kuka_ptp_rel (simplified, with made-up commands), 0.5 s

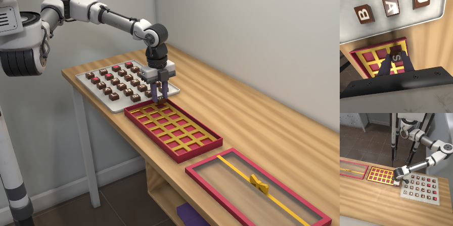R joints -60 98 100 121 -92 -77 -150, 657 6 47, 1 -1 -100, 100 1 1, 29. Torso joints 602. Base. Camera 62 -1114 706, 43 76 -50, 86 -51 -4

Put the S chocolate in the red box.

PTP_REL {A1 0.19, A2 -1.35, A3 2.01, A4 -0.44, A5 2.12, A6 1.05, A7 0.01}
GRIP(26.9)
